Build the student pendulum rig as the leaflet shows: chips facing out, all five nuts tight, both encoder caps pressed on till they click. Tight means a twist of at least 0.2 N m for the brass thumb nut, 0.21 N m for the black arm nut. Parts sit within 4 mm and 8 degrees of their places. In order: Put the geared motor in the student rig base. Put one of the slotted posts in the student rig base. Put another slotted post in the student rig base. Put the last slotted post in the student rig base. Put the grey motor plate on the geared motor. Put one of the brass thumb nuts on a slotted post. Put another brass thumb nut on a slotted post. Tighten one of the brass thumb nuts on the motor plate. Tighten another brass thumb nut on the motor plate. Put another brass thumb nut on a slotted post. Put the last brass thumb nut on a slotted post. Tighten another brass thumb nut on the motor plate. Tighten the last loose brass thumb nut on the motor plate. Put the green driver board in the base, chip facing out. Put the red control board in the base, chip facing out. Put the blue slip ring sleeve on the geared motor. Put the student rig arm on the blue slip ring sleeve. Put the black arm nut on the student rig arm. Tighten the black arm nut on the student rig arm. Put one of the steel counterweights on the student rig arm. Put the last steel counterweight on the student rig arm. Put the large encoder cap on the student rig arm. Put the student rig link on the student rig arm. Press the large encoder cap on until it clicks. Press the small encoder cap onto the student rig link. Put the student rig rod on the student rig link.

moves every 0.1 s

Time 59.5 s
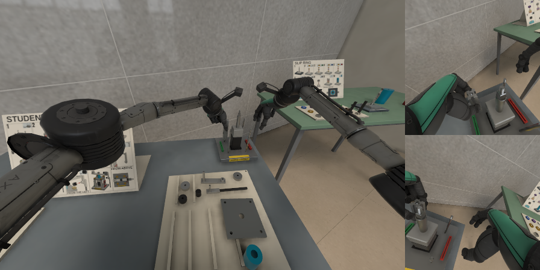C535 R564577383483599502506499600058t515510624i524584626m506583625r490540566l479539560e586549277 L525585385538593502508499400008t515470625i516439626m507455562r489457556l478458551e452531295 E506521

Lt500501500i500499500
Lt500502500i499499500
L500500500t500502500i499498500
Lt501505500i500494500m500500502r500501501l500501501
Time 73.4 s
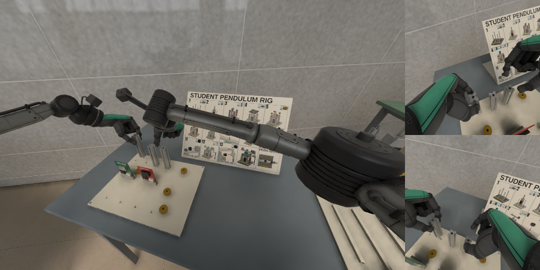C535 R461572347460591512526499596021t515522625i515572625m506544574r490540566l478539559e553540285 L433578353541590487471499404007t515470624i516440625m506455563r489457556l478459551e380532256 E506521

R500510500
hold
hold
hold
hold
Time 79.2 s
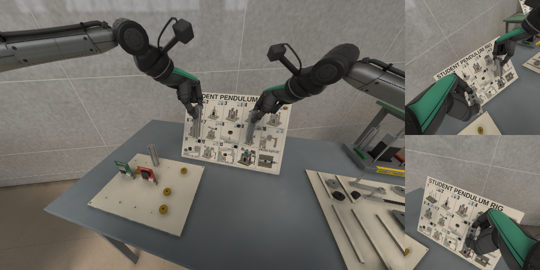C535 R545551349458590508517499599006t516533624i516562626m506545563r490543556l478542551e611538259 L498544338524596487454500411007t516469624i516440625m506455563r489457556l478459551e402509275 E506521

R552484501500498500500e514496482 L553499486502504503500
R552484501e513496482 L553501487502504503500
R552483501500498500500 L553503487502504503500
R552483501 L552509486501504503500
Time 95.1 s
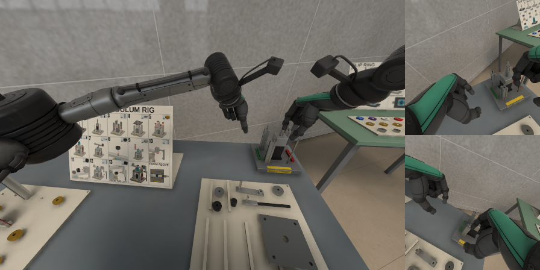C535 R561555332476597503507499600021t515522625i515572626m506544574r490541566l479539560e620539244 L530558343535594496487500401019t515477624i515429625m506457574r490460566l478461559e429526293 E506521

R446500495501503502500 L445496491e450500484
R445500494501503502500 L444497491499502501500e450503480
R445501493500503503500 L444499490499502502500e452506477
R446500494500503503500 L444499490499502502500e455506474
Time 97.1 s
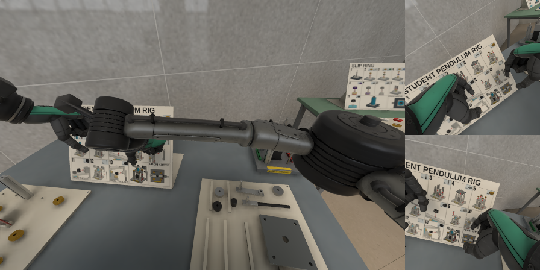C535 R452567321461592511527499596021t515522625i515572626m506544574r490541566l479539560e548532285 L417559324525596492474499404019t515477624i515429625m506457574r490460566l478461559e372535227 E506521

hold
R500500500
L501500500
hold
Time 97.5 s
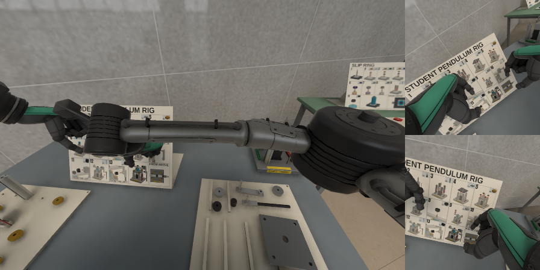C535 R450568321461591511528500596021t515522625i515572626m506544574r490541566l479539560e547532284 L416559323525596492473499404019t515477624i515429625m506457574r490460566l478461559e371535227 E506521

R500499500 B499505501
B498514504
B497525507
B495534510
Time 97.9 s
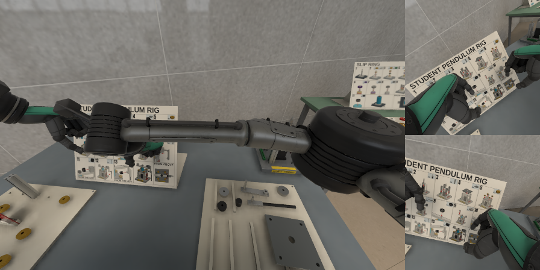C535 R450568321460591511528500596021t515522625i515572626m506544574r490541566l479539560e546532284 L416558323525597492473498404019t515477624i515429625m506457574r490460566l478461559e370535227 E506521

B494541511
B494545512
B493548513
B493547514
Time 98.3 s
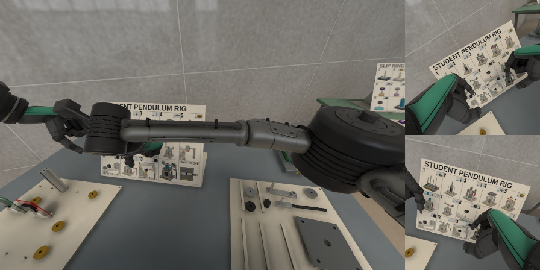C535 R450568321461591511528500596021t515522625i515572626m506544574r490541566l479539560e547532284 L416559323525596492473498404019t515477624i515429625m506457574r490460566l478461559e371535227 E506521

B494544513
B495539511
B495531508
B497521506
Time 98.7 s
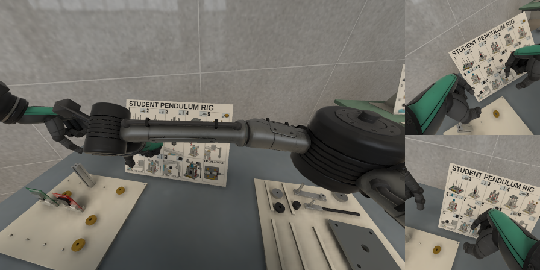C535 R451568321461591511528500596021t515522625i515572626m506544574r490541566l479539560e548532284 L416559323526596492473499404019t515477624i515429625m506457574r490460566l478461559e372535227 E506521

B498511503
B500508502
B503515504
R500500500 B506528508
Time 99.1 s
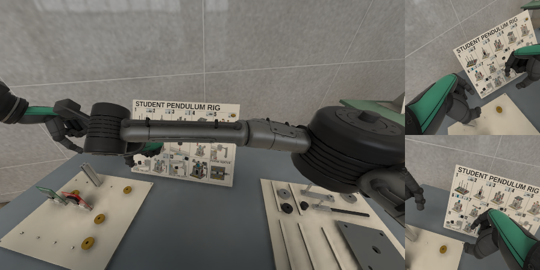C535 R450568321460591512528500596021t515522625i515572626m506544574r490541566l479539560e546532285 L416558324525597492473499404019t515477624i515429625m506457574r490460566l478461559e370535228 E506521

B507540512
B508549514
B509553515
B509553515
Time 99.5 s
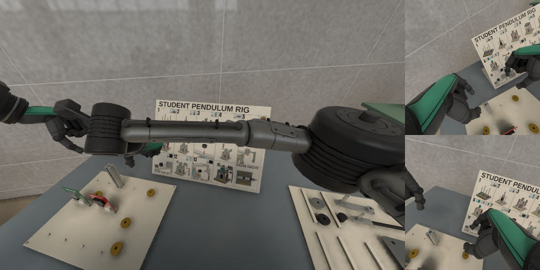C535 R451568321461591511527500596021t515522625i515572626m506544574r490541566l479539560e548532284 L416559323525596492473499404019t515477624i515429625m506457574r490460566l478461559e372535227 E506521

B509550515
B508543513
B506533510
B503520505
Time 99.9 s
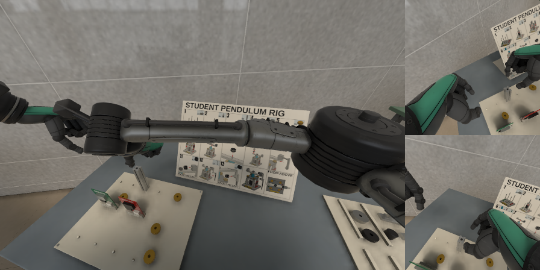C535 R451568321461591511528500596021t515522625i515572626m506544574r490541566l479539560e549531284 L416559323526596491473498404019t515477624i515429625m506457574r490460566l478461559e373535226 E506521

hold
hold
hold
hold
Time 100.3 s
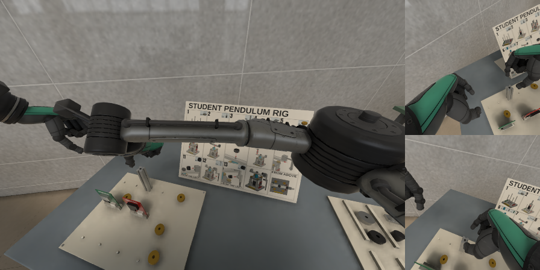C535 R451568321461591511528500596021t515522625i515572626m506544574r490541566l479539560e547532285 L416559323525596492473499404019t515477624i515429625m506457574r490460566l478461559e371535227 E506521

hold
hold
hold
hold
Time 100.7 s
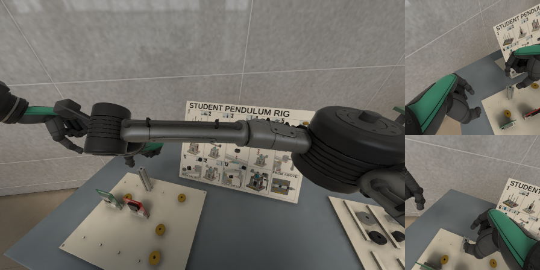C535 R451568321461591511528500596021t515522625i515572626m506544574r490541566l479539560e548532284 L416559323525596492473499404019t515477624i515429625m506457574r490460566l478461559e371535227 E506521

hold
hold
R497505499500500501500 L499499499501500500500
R495510499 L499498498
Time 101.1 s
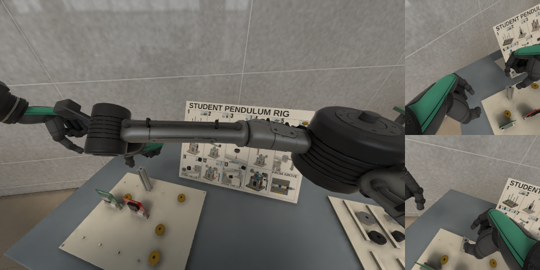C535 R450569321460591511528500596021t515522625i515572626m506544574r490541566l479539560e548532284 L416559323525596492473499404019t515477624i515429625m506457574r490460566l478461559e371535227 E506521

R496513499 L499498499501500500500
R499513500
R500509500
hold
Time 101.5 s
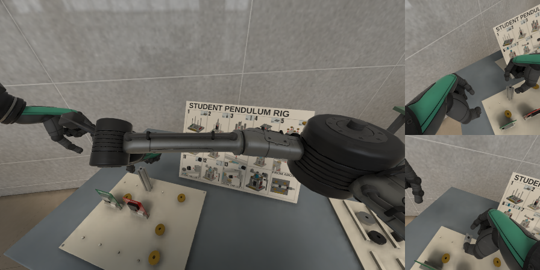C535 R449574321460591511527500596021t515522625i515572626m506544574r490541566l479539560e547535284 L415558323525597493473500404019t515477624i515429625m506457574r490460566l478461559e371535226 E506521

R500500500
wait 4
R500500500
hold
hold
hold
R500509501501500501500
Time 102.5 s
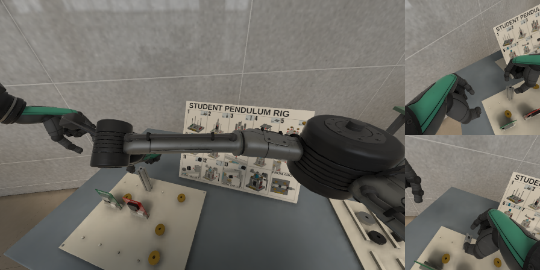C535 R449574321460591511528500596021t515522625i515572626m506544574r490541566l479539560e547535284 L415558323525597493473500404019t515477624i515429625m506457574r490460566l478461559e371535226 E506521

R500518502502500501500
R500522502
R500519501e501506500
R500517500
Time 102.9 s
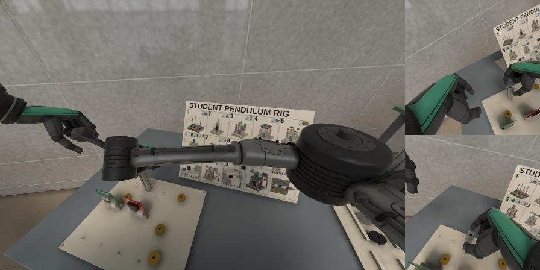C535 R449582322459590513527499596021t515522625i515572626m506544574r490541566l479539560e547539284 L415558323525597493473500404019t515477624i515429625m506457574r490460566l478461559e371535226 E506521

R500515499
R500509499
R500503500
hold
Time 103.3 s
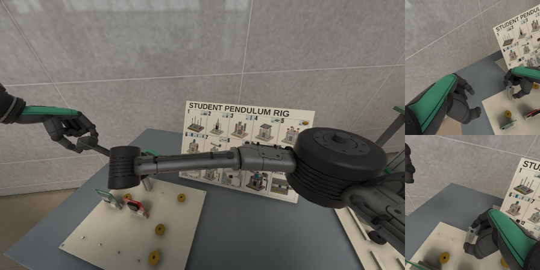C535 R449587322459590513527499596021t515522625i515572626m506544574r490541566l479539560e547540284 L415558323525597493473500404019t515477624i515429625m506457574r490460566l478461559e371535226 E506521

Rt500506500i500494500
hold
Rt500506500i500494500
R500499500t500505500i500494500
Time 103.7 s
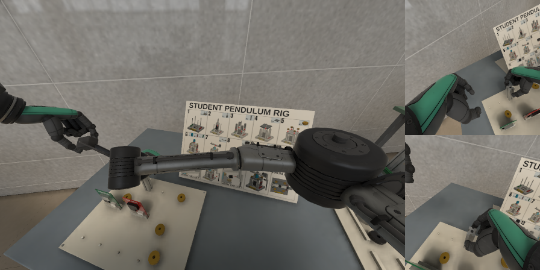C535 R449586322459590513527499596012t515528625i515566626m506544574r490541566l479539560e547540284 L415558323525597493473500404019t515477624i515429625m506457574r490460566l478461559e371535226 E506521

Rt500505500i500494500
Rt499505500i500493500
Rt500501499i500497499
Rt500507498i501492497m500500499l500500499
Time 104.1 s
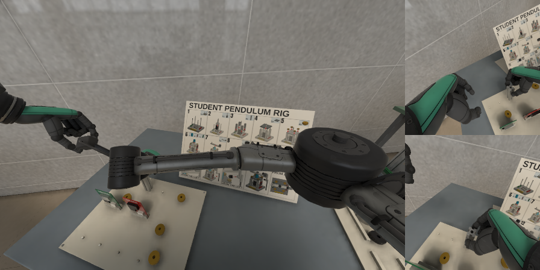C535 R449586322459590513527499596008t515530625i515562626m506544574r490541566l479539560e547540284 L415558323525597493473500404019t515477624i515429625m506457574r490460566l478461559e371535226 E506521

Rt501513496i502487495m500500497r500500497l501500497
Rt502517495i503484495
Rm500500497r500500497l501501497
Rt502517495m500500497r500500497l501500497
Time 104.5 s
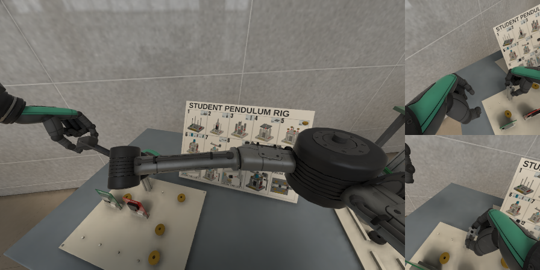C535 R449586322459590513527499596006t515531624i516560626m507544570r490541562l479540556e547540284 L415558323525597493473500404019t515477624i515429625m506457574r490460566l478461559e371535226 E506521

Rm500500497l500500498
Rm500500497r500500497l500500498
R501497500
R501493500m500500497r500501497l500501498
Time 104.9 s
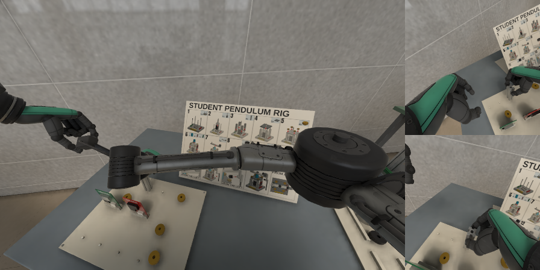C535 R449586322459590513528499596006t515531624i516561626m507544567r490541559l479540554e547540284 L415558323525597493473500404019t515477624i515429625m506457574r490460566l478461559e371535226 E506521

R500488500
R500484499m500500497l500501498
R500482499m500500497r499501498
R500481499e501490500
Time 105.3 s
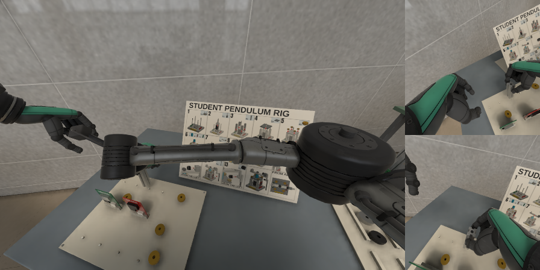C535 R449579322459590513528499596006t515531624i516561626m507544563r490542557l478541551e547538284 L415558323525597493473500404019t515477624i515429625m506457574r490460566l478461559e371535226 E506521

R500485500e501491500
Re501495500
hold
hold
hold
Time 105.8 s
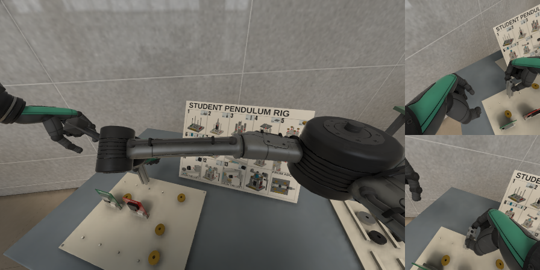C535 R449576322459590513527499596006t515531624i516561626m507544563r490542556l478541551e547536284 L415558323525596493473500404019t515477624i515429625m506457574r490460566l478461559e371535226 E506521

R505488501500499500500
R511475504e512487500 L502499500
R516463507500498500500t503516495m500501500r500501500l500501500e517472499 L511496504
R519456508500498500500e519470498 L522492510500501501500
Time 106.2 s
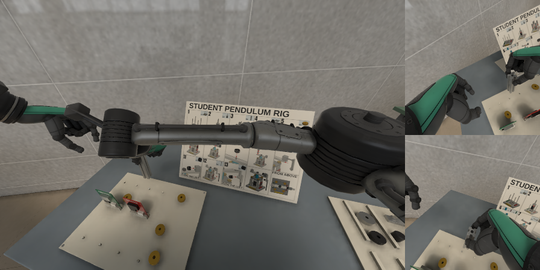C535 R453568324459590512526499597006t515531624i516561626m507545563r490542556l478541551e551530284 L417558324525596493473500404019t515477624i515429625m506457574r490460566l478461559e372535227 E506521

R521452508500498500500e520476497 L533488516
R522451509500498500500e519480496 L541484520501502501500
R523451510500497500500e519480495 L546483521501502501500
R524452510499497500500e519481494 L547483521500502501500
